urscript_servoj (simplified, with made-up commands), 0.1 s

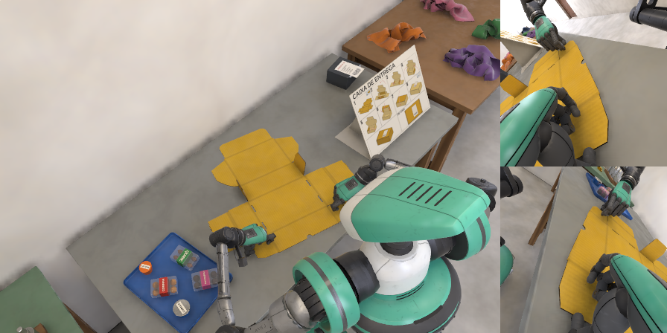R joints 29 56 -37 112 92 -64 -57, 399 -139 1, 0 12 -99, 5 99 12, 30, tips 17 16 107, 16 78 108, 6 44 74, -10 40 66, -21 39 59. L joints 15 52 -15 107 92 -77 -69, 401 211 1, 1 -12 -99, -2 99 -12, 31, tips 16 -15 108, 16 -78 107, 6 -43 74, -10 -40 66, -22 -39 60. Torso joints 232. Base. Camera -263 486 1378, 58 -23 -78, -46 -89 -7
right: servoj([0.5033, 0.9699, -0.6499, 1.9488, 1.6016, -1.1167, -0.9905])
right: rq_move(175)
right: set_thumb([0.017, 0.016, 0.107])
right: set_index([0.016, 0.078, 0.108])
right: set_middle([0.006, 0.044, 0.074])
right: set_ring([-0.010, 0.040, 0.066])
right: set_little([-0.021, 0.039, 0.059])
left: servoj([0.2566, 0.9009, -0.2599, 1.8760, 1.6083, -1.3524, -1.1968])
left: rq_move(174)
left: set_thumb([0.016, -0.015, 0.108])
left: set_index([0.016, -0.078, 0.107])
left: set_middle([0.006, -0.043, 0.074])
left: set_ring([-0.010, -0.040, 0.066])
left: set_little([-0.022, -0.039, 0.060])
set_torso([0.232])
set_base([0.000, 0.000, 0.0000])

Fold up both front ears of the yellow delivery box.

right: servoj([0.5044, 0.9603, -0.6562, 1.9518, 1.5973, -1.1108, -0.9826])
right: rq_move(216)
right: set_thumb([0.015, 0.022, 0.104])
left: servoj([0.2624, 0.8932, -0.2702, 1.8777, 1.6074, -1.3519, -1.1914])
left: rq_move(214)
left: set_thumb([0.014, -0.021, 0.105])
left: set_index([0.016, -0.078, 0.108])
left: set_middle([0.007, -0.043, 0.074])
left: set_little([-0.021, -0.039, 0.060])
set_base([0.000, 0.000, 0.0001])
